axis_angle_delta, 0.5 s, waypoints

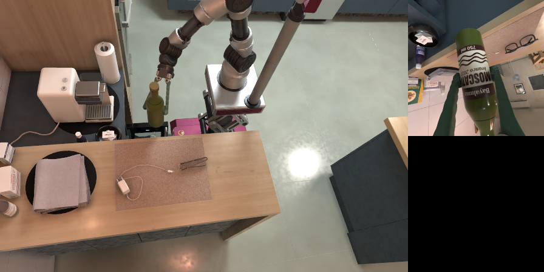R 467 262 1203, 30 76 -58, -93 37 1, 73. Camera 504 901 2219, -20 -43 -88, -98 15 14

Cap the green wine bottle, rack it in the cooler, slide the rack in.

position: 4.8 -3.5 -0.2; rotation: -0.09 0.01 -1.00 10.8; gripper: 6.5
